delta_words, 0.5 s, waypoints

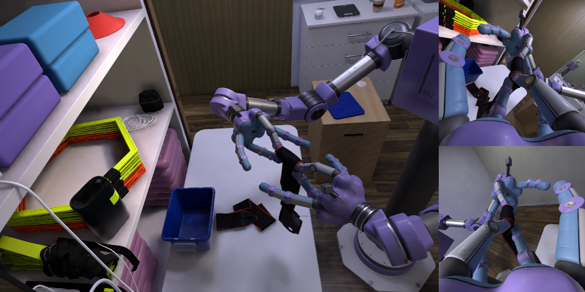R 75 610 569, 54 14 -83, -34 94 -7, 0, tips 0 -11 182, 115 0 177, 1 9 183, -122 0 175. L 122 612 501, -54 14 83, 11 -97 23, 0, tips 0 11 182, 116 0 177, 2 -8 183, -116 0 177. Camera 1140, -10 69 71, 99 15 0

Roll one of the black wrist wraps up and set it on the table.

R right 3 down 1 away 3 tipaway 9 cw 2 tipright 13 close 1t500515492i500500500m499482491r494500495 L right 5 down 1 away 2 tipaway 9 ccw 2 tipright 13t500486492i500500500m498518491r500500500
